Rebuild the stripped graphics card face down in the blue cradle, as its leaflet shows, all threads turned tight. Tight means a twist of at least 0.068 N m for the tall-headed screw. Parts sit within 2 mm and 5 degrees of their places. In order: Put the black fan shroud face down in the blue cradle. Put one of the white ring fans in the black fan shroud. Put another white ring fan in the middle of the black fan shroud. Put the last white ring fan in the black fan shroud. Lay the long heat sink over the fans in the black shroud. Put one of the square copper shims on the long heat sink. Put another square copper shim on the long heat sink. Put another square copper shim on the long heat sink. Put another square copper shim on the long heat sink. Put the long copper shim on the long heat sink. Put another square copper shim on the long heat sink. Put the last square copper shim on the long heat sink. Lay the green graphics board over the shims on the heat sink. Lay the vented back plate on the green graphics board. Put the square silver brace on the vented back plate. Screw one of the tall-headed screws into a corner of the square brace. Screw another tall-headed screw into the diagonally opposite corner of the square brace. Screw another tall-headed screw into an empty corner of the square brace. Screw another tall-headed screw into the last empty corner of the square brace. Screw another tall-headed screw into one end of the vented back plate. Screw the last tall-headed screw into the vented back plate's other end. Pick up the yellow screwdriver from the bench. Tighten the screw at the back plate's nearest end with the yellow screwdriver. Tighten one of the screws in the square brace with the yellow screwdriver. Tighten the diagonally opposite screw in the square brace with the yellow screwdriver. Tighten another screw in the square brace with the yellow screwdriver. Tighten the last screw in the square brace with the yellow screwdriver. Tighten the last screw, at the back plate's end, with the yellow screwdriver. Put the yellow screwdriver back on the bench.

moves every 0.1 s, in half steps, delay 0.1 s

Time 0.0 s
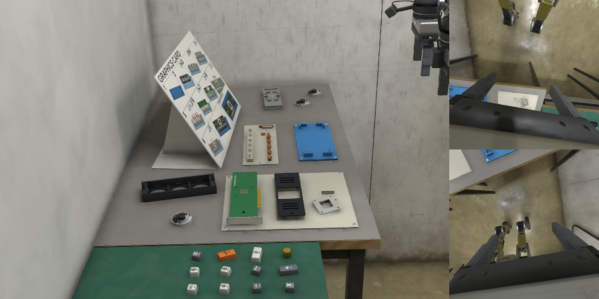C527 R617622593500600500513500599110e658579652 L611620525500600500487500401110e609573454

hold
B500500496
B500500487
B500500475
R501500501 B500500463
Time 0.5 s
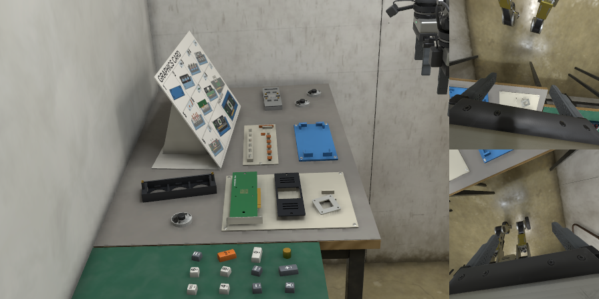C527 R619622595500600500516500599110e660579652 L611620527500600500484500401110e607573455

L500500503 B500500451
R501500501 B500500442
B500500434
B500500429
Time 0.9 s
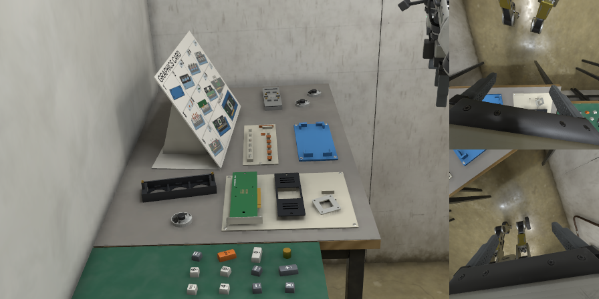C527 R630622606500600500531500595110e677579656 L612620541500600500469500405110e598573469

B500500425
B500500424
B500500425
B500500429
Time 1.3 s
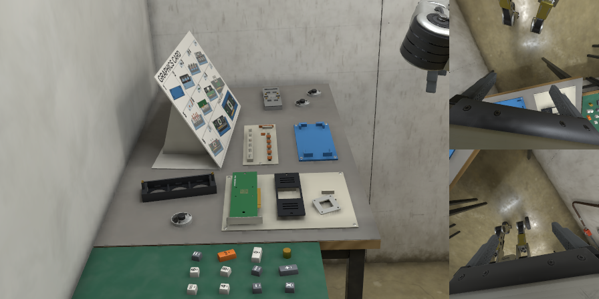C527 R649622619500600500552500585110e706579657 L616620560500600500448500414110e587573492

B500500434
R500500500 B500500442
B500500451
B500500461
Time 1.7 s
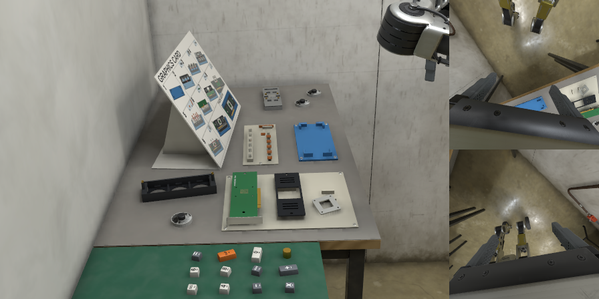C527 R668622627500600500567500574110e732579653 L624620575500600500433500426110e581573515

B500500473
B500500486
R497500500 L499500499 B503500497
B511500506
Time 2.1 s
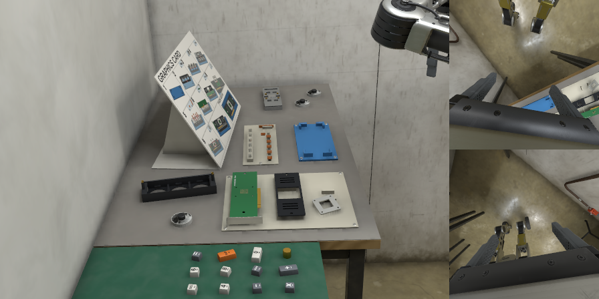C527 R674622629500600500572500569110e743579649 L627620580500600500428500431110e580573525

R497500500 B522500513
B534501518
B545501523
L497502500 B553501528
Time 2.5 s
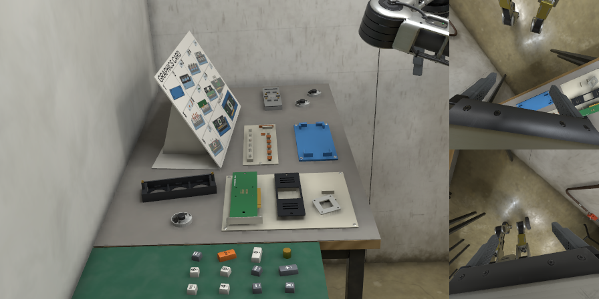C527 R662622635500600500569500572110e732579657 L617619584500600500431500428110e574573528

B559501531
B563502533
R497500500 B564502535
B564502535
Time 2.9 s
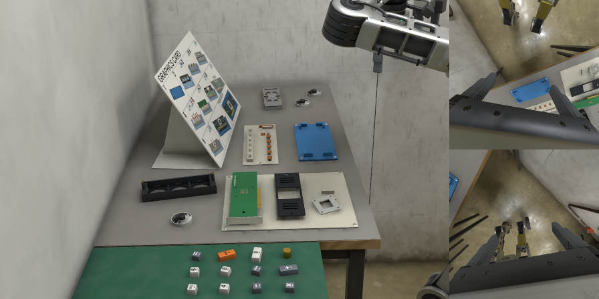C527 R633622650500600500562500578110e702579677 L593620595500600500438500421110e557573534

B561502533
B556502530
B549502526
B541501522
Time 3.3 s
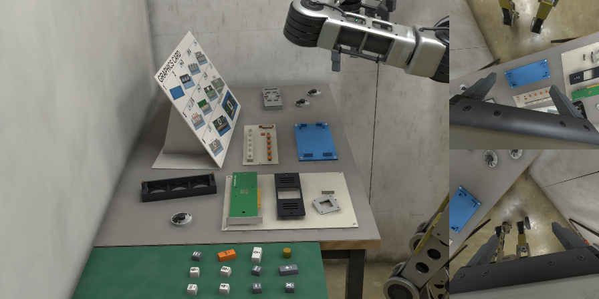C527 R602622661500600500554500584110e667579695 L568620602500600500446500416110e538573538

B530500516
R503500500 B519500510
hold
R504498499
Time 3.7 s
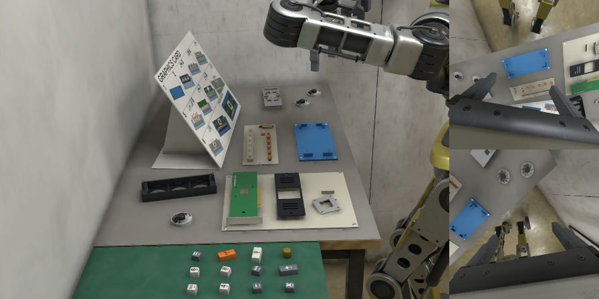C527 R588622665500600500550500586110e648579703 L556620605500600500450500413110e527573540

hold
hold
hold
hold
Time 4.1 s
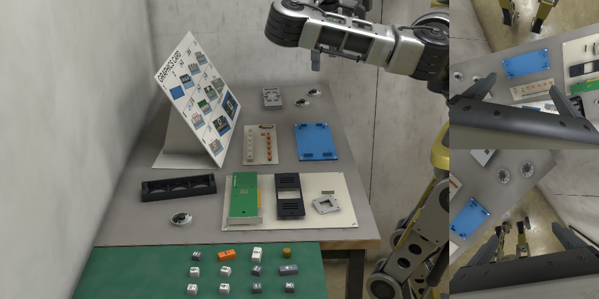C527 R589622665500600500551500586110e649579703 L557620605500600500450500414110e527573539

hold
hold
L500500503
L501502507504502499500
L501504513509504497500
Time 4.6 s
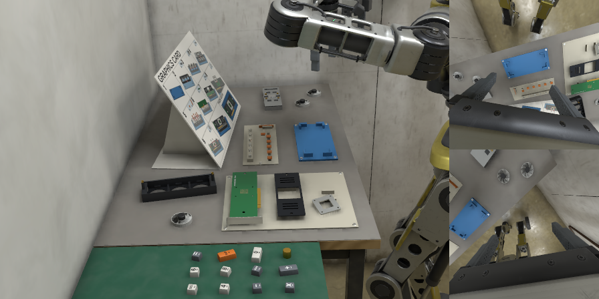C527 R589622665500600500551500586110e649579703 L557620605500600500450500414110e527573540

L502504520513506496500
L502506528517510498500
L503506535521512496500
L505504543526512495500
